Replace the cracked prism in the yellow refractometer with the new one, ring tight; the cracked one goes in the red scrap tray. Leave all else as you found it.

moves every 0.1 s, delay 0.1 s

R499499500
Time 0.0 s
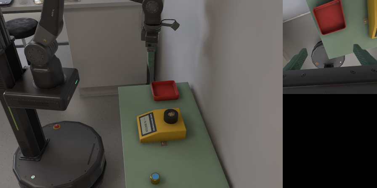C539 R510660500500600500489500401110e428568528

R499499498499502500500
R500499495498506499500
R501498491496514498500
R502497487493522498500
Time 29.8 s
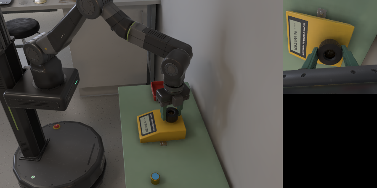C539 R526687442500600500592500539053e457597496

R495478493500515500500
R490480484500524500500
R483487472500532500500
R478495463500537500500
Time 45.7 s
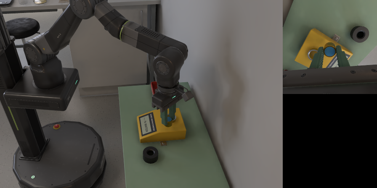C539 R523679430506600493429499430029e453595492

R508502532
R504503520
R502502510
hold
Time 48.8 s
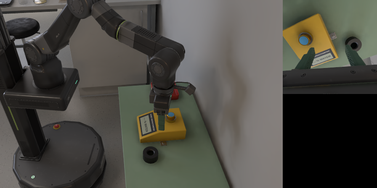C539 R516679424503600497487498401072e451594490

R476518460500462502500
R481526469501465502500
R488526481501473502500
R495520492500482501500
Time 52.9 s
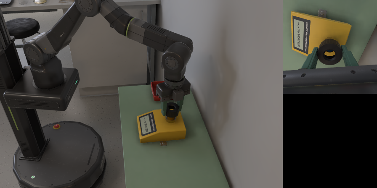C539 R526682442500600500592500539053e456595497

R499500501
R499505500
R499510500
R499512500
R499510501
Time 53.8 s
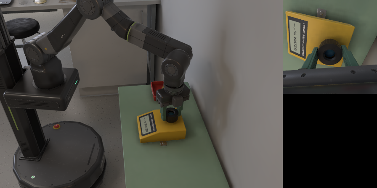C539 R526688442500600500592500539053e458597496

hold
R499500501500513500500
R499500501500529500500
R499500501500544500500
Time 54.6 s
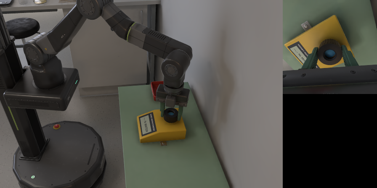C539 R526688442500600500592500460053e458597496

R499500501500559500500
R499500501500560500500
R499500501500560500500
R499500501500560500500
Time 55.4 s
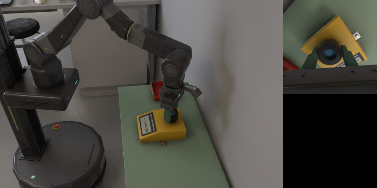C539 R526688442500600500444500417053e458597496

R499500501500560500500
R499500501500560500500
R499500501500560500500
R499500501500559500500
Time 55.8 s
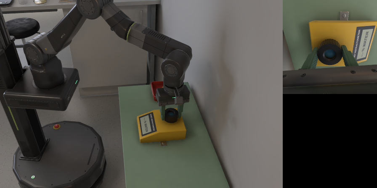C539 R526688442500600500400500491053e458597496

R499500501500559500500
R499500501500560500500
R499500501500559500500
R499500501500549500500
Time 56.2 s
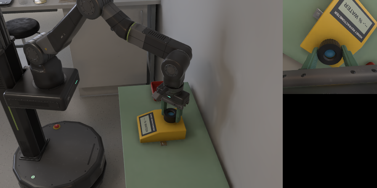C539 R526689442500600500429500571053e458597496

R499500501500536500500
R499500501500520500500
R499500501500508500500
hold
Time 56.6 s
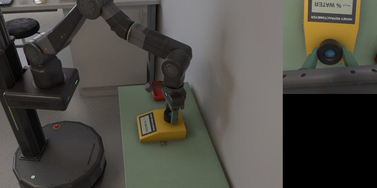C539 R526689442500600500477500597053e458597496

hold
R499500501500499500511
hold
hold
hold
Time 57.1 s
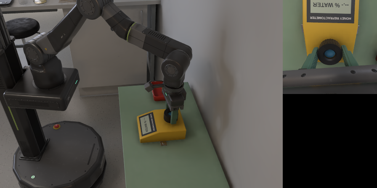C539 R526689442500600500478500598055e458597496

hold
hold
R499498501500498500500
R500499501500486500500
R500499501500472500500
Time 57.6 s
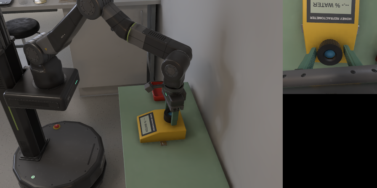C539 R526689442500600500477500597064e458597496

R499499501500457500500
R499498501500447500500
R499499501500442500500
R499499501500440500500
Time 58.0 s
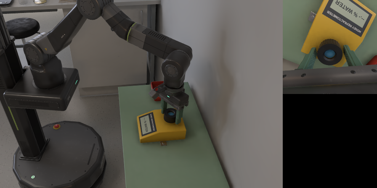C539 R526689442500600500428500569064e458598496

R499499501500440500500
R499499500501440500500
R499499501501440500500
R499499501500440500500
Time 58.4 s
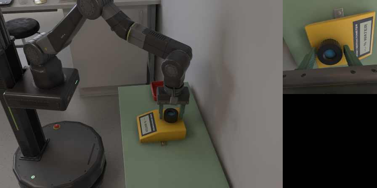C539 R526689442500600500401500488064e458598496

R499498501500440499500
R500499501500441500500
R499499501500441500500
R499499501500440500500
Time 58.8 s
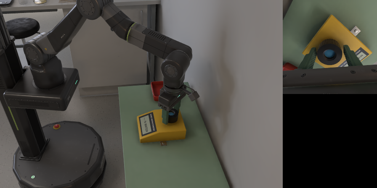C539 R526689442500600500446500416064e458598496

R499499501500440499500
R500499501500440500500
R499499501500440500500
R499499501500440500500
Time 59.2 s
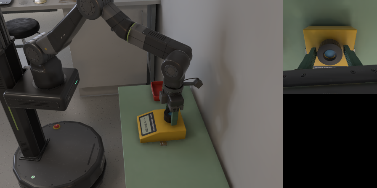C539 R526689442500600500531500405064e458598496

R499499501500440499500
R499499501500440499500
R499499501500441500500
R499498501499442500500
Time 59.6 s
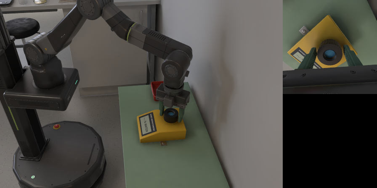C539 R526689442500600500593500463064e458598496

R500499501500451499500
R499499501500463500500
R499499500500480500500
hold
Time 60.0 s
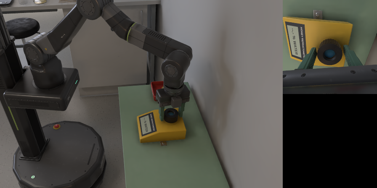C539 R526689442500600500594500533064e458598496

hold
R499499501500500500500
hold
R499499501500500500478
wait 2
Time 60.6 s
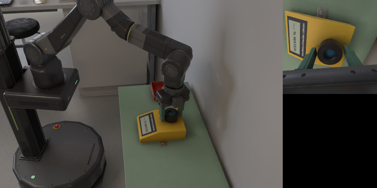C539 R526689442500600500592500539064e458598496

hold
hold
hold
R499499501500502500500
R499499501500513500500
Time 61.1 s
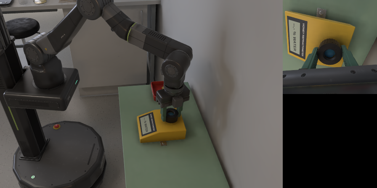C539 R526689442500600500592500539052e458598496

R499499501499528500500
R499499501499543500500
R499499501500553500500
R499499501500558500500
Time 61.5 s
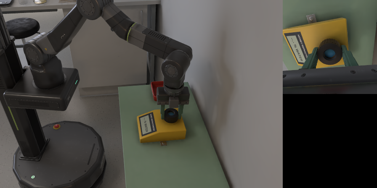C539 R526689442500600500600500492052e458598496

R499499501499560500500
R499499501500560500500
R500499501500560501500
R500499501500560501500
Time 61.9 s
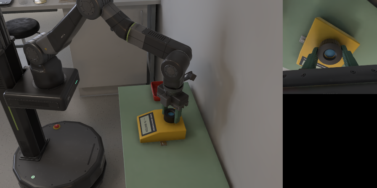C539 R526689442500600500558500418052e458597496

R500499501500560500500
R500499501500560501500
R500499501500560501500
R500499501500560500500
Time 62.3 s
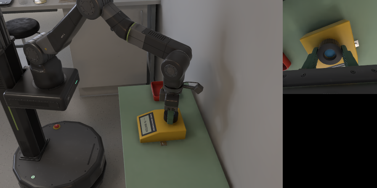C539 R526689442500600500473500404052e458597496

R500500501500560500500
R500500501500560500500
R500500501500559500500
R499500500500559500500
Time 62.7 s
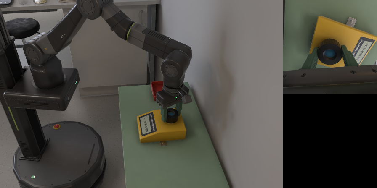C539 R526689442500600500409500459052e458597496

R499500500500560500500
R499500500500560500500
R499500501500560500500
R499500501500560500500
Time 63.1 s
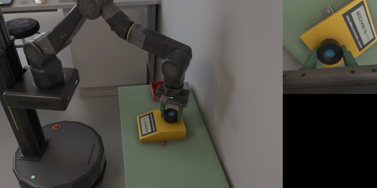C539 R526689442500600500410500544052e458597496

R499500501500558500500
R499500501500549500500
R499500501500537500500
R499500501500521500500
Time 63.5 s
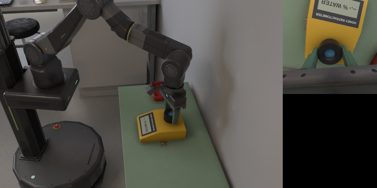C539 R527689442500600500466500594052e458598496

hold
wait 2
R499500501500500500512
hold
hold
